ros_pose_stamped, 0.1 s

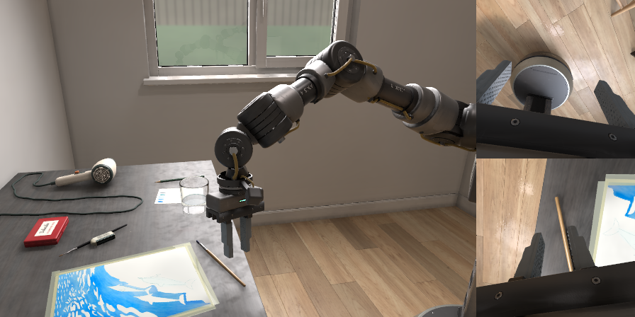R 619 -555 60, 11 11 -99, 94 -33 7, 32. L 528 -2 216, 0 0 -100, 0 -100 0, 110. Camera 1122 -213 472, -78 -53 -34, -56 83 0
right_pose: {position: {x: 0.6192, y: -0.5550, z: 0.0602}, orientation: {x: -0.813, y: -0.577, z: -0.078, w: 0.012}}
right_gripper: {position: 0.0316}
left_pose: {position: {x: 0.5276, y: -0.0022, z: 0.2159}, orientation: {x: -1.000, y: 0.000, z: 0.000, w: 0.000}}
left_gripper: {position: 0.1100}

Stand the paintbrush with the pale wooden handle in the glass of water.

right_pose: {position: {x: 0.6228, y: -0.5560, z: 0.0414}, orientation: {x: -0.813, y: -0.576, z: -0.080, w: 0.010}}
left_pose: {position: {x: 0.5271, y: -0.0021, z: 0.2161}, orientation: {x: -1.000, y: -0.001, z: 0.000, w: 0.000}}
